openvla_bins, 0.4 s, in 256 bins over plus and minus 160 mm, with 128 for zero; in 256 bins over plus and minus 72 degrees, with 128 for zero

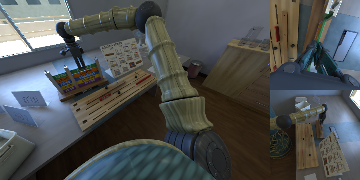R -404 -178 684, 0 72 69, -61 -55 57, 5. Camera 545, 0 -72 -69

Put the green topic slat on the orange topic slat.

128 128 129 127 128 128 53
